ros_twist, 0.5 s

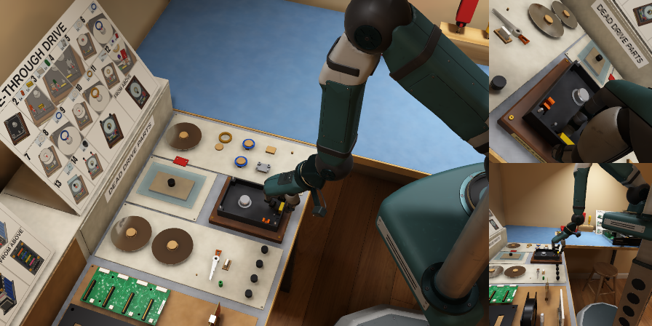R 335 294 40, 3 -11 -99, 60 80 -7, 4, tips 15 33 124, 16 61 125, 6 43 74. Base. Camera -340 606 1145, 59 -19 -79, -31 -95 0

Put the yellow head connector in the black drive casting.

twist: {linear: {x: 0.000, y: 0.000, z: 0.000}, angular: {x: 0.00, y: 0.00, z: 0.00}}
gripper: {position: 0.005}
thumb: {thumb_x: 0.000, thumb_y: 0.006, thumb_z: 0.000}
index: {index_x: 0.000, index_y: -0.005, index_z: 0.000}
middle: {middle_x: 0.000, middle_y: 0.000, middle_z: 0.000}
cmd_vel: {linear: {x: 0.000, y: 0.000}, angular: {z: 0.000}}
